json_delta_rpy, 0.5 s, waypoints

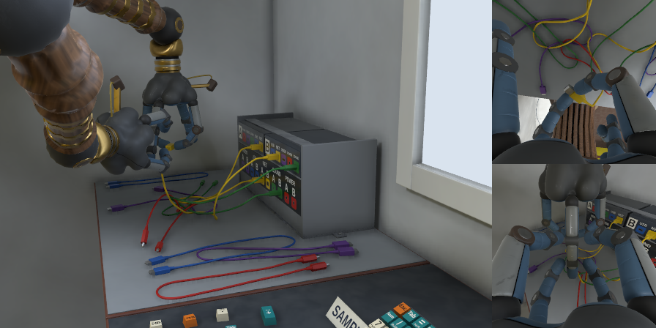R 574 53 1006, 53 83 -17, 52 -48 -70, 55, tips 0 -37 179, 37 0 179, 0 37 179, -37 0 179. L 632 146 964, 0 0 -100, 83 -55 0, 9, tips 0 14 163, 127 0 173, 0 -15 163, -115 0 178. Base. Camera 459 -1056 1209, 27 93 -23, 96 -29 -3

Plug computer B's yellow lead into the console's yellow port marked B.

{"right": {"position": {"x": 34.0, "y": 55.3, "z": -21.9}, "rotation": {"roll": -0.1, "pitch": 0.0, "yaw": -0.4}, "grip": 0.19, "thumb": {"thumb_x": 0.0, "thumb_y": 10.0, "thumb_z": 0.0}, "index": {"index_x": -9.4, "index_y": 0.0, "index_z": 0.1}, "middle": {"middle_x": 0.0, "middle_y": -9.1, "middle_z": 0.1}, "ring": {"ring_x": 9.4, "ring_y": 0.0, "ring_z": 0.1}}, "left": {"position": {"x": -0.3, "y": 0.1, "z": 0.2}, "rotation": {"roll": 0.3, "pitch": 0.2, "yaw": -0.3}, "grip": 0.00, "thumb": {"thumb_x": 0.0, "thumb_y": -7.6, "thumb_z": -5.6}, "index": {"index_x": 3.3, "index_y": 0.0, "index_z": -2.5}, "middle": {"middle_x": 0.0, "middle_y": 10.9, "middle_z": -7.0}, "ring": {"ring_x": -0.5, "ring_y": 0.0, "ring_z": -0.8}}}
